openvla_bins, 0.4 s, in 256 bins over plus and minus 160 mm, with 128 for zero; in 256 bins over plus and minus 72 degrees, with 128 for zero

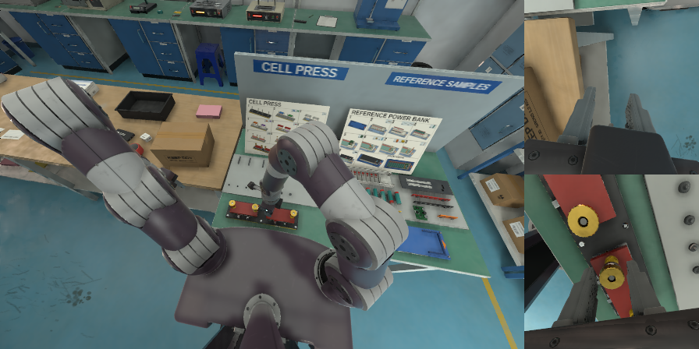R 34 152 763, 2 53 85, 38 -79 49, 37. L -350 69 723, 12 41 91, -39 86 -33, 39. Base. Camera 1641, 0 -53 -85

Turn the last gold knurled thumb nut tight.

128 128 128 128 120 114 101 128 128 128 128 128 128 106 128 128 128
